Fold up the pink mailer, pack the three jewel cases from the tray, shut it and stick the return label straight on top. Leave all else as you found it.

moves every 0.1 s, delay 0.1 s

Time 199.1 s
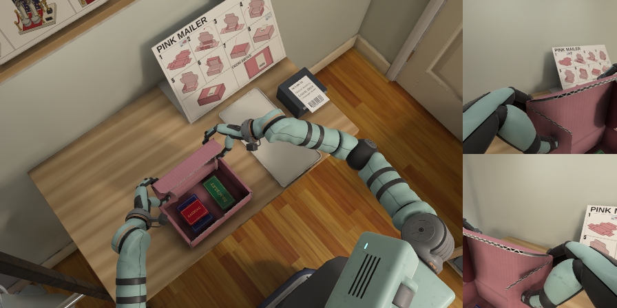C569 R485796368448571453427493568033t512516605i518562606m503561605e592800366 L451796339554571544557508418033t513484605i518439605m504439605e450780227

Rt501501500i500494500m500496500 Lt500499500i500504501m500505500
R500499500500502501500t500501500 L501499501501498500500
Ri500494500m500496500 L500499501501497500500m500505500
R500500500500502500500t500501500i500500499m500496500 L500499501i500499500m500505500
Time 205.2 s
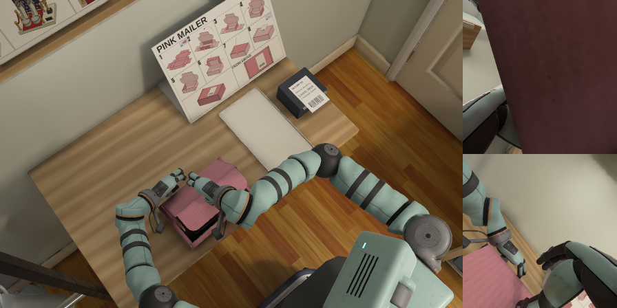C569 R479788335483597516429476567060t512503604i518576605m503576606e561776352 L459826354531586540447550432022t513478604i517443605m503443605e459770262

L502498499
hold
hold
R505508497499500499500
R508518494498500498500
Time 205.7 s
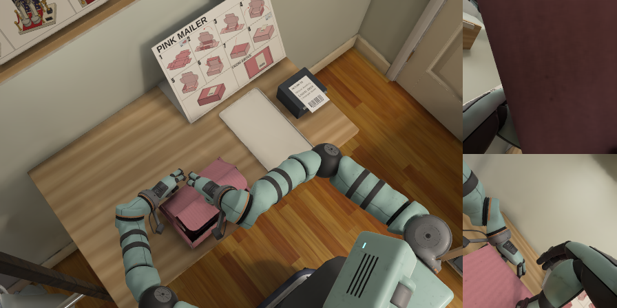C569 R479788335483597516429476567060t512503604i518576605m503576606e561776352 L459826354531586540447550432022t513478604i517443605m503443605e459770262

R507522494497501497500
R505522496497501497500
R503523499497500497500
R501523501497500497500
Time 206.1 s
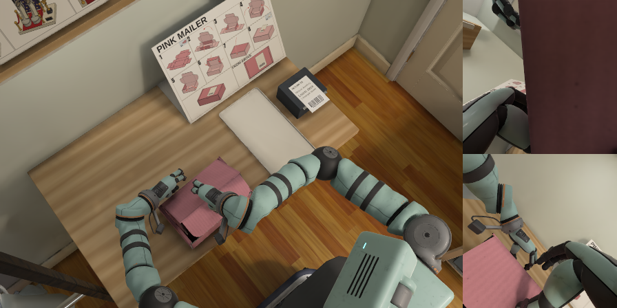C569 R481798332487598512429482568062t512501604i518576605m503576606e561782352 L459826353531586540447550432022t513478604i517443605m503443605e459770262

R497522505497500497500
R495521507t501503501
R500523502504500504500t501505501
R507524495508500509500t501507501
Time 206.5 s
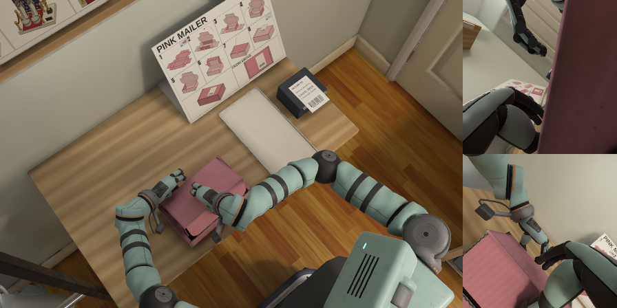C569 R480809334490599510428486568066t512497604i518576605m503576606e562787352 L459826353531586540447550432022t512478604i517443605m503443605e459770262

R509519492504500505500t501509501
R508512493497500497500t501510501
R505509495492500491500
R504507496488500488500t500504500i500497500m500498500
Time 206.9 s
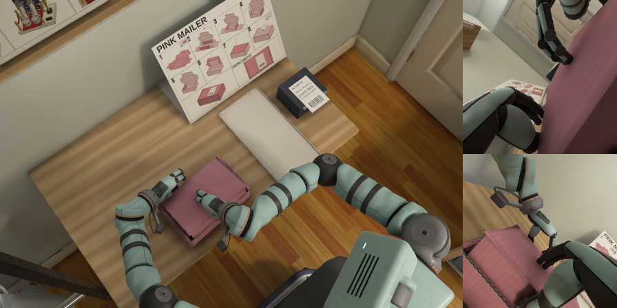C569 R482817331489599511428484568061t513503605i518577605m503578605e565793352 L459826354531586540447550432022t512478604i517443605m503443605e459770262

R503506496487500487500t500506500i500494500m500495500 Lt502500500
R503505497488500488500t500507500i499494500m500494500
R503502498493500493500t500496500i500502500m500498500
Lt501500501
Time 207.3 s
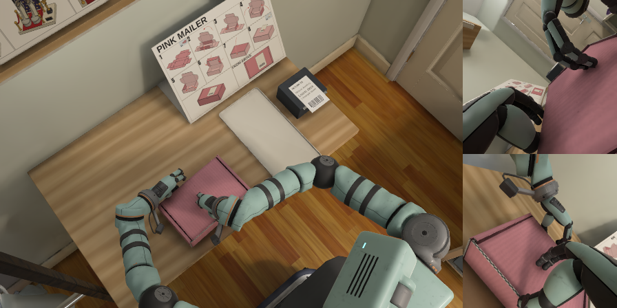C569 R483820330506600494428509569051t513510605i518571605m503576605e562792350 L459826354531586540447550432022t513478604i517443605m503443605e459770262

Ri500505500
Ri500504500
R504498501500499501500t500501500i500499500m500497501 L501496500500500501500t501503500i500497500m500497500
R516487510505497506500t500507500i500492500m500491501 L496483499498500502500t501508500i500493500m500493500
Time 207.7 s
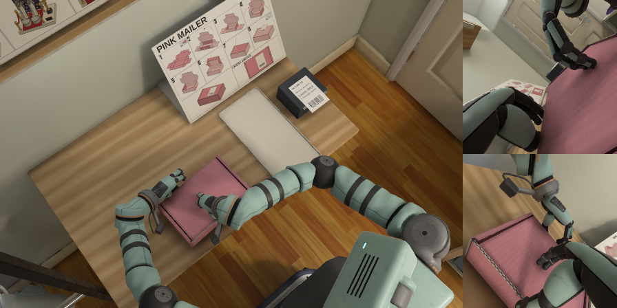C569 R484819329507600493428509569060t513503605i518574606m503577605e562792350 L459826353531587540446550432022t513478605i517443605m503443605e459770262

R530474519511495512500t500510500i500489500m500488500 L491469497497500502500t501509499
R539476524515497516500t500510500i500489500m500488500 L493469490495500504500t500505499
R543484526516499517500t500509500i500493500m500489500 L495478482494501505500t499501499
R544492527516501517500t500509500i500494500m500495500e554511523 L496484474493503506500t499499500
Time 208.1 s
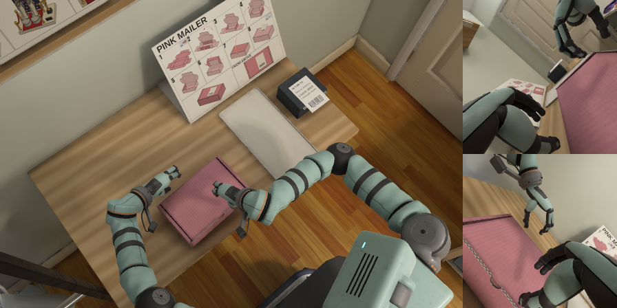C569 R496811339487599511425483564038t513513605i518563606m503564606e574793360 L455816350527590534444543429037t514486604i517437605m503437605e458761260

R543497528517502518500t500500499i500498500m500499500e559511519 L497488470492503506500
R544499528517503518500t500508498i500492498m500496499e561509516 L497490470492503506500
R545501528516503517500t500502500i500498500m500498500e563505513 L498492472493503506500
R544501529515503516500t500505499i500496499m500498499e564498509 L499492476494503505500
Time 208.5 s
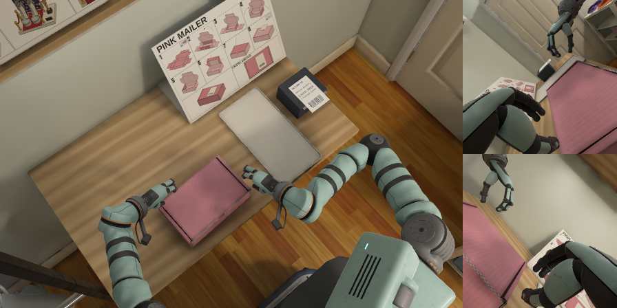C569 R514810352462586535436449558025t513520604i518556605m503558605e600798369 L453811337519595523438530428036t513485604i517436605m503436605e457750252

R543501530514503515500t501512497i500493498m500495498e563492504 L499493481494503504500
R542503531512503512500t499500500i500501500m501500500e561487500 L499495485495502503500
R541504532510503510500t499497501m500501501e556483496 L500496490497501502500
R540505533509503508500e551481493 L501497494
